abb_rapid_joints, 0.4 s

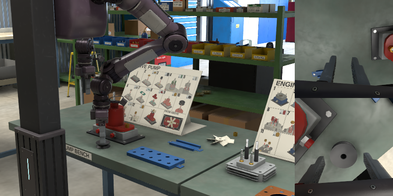R joints 52 17 -129 108 -50 -49 39, 130 -66 40, 0 0 -100, -68 -74 1, 76. L joints 82 57 -124 126 -58 -27 -40, 284 218 162, 0 0 -100, -22 -98 -1, 29. Torso joints 921. Base. Camera -908 -1270 574, 71 66 -23, 68 -74 -1
T_ROB_R: MoveAbsJ [52.5,16.9,-128.8,108.2,-50.4,-48.6,38.9], vmax, fine, tool0;
T_ROB_R: g_MoveTo 75.9;
T_ROB_L: MoveAbsJ [81.7,57.0,-123.7,125.9,-57.8,-26.8,-40.2], vmax, fine, tool0;
T_ROB_L: g_MoveTo 29.3;
Set_torso [920.6];
Set_base [0.0,0.0,0.0];

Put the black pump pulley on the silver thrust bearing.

T_ROB_R: MoveAbsJ [49.0,18.0,-128.2,103.6,-45.5,-48.8,31.8], vmax, fine, tool0;
T_ROB_L: MoveAbsJ [81.8,57.1,-123.6,126.1,-58.0,-26.8,-40.0], vmax, fine, tool0;
Set_torso [919.6];
Set_base [0.1,0.1,0.0];
